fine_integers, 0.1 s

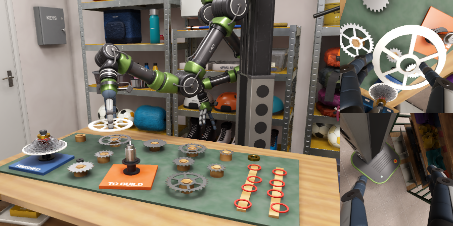R 92 -143 844, -4 57 -82, 63 65 42, 126, tips 0 -75 146, 12 74 147, -12 74 147. L 572 483 1063, 1 -2 -100, -11 99 -2, 97, tips 0 58 146, 12 -56 147, -12 -56 147. Base. Camera 427 1541 1352, -6 -97 -24, -100 7 -2
9187,-14287,84395,-9184,-26385,-7964,12610,0,-7485,14559,1151,7368,14672,-1152,7368,14672,57176,48294,106299,-1698,31279,-298,9685,0,5828,14592,1151,-5553,14665,-1152,-5581,14663,0,0,0

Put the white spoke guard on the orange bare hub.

9203,-14276,84394,-9182,-26369,-7973,12610,0,-7483,14560,1152,7360,14675,-1151,7360,14675,53960,53845,106287,-3752,31192,-169,8234,0,5316,14675,1151,-5103,14699,-1152,-5086,14763,-6,8,1
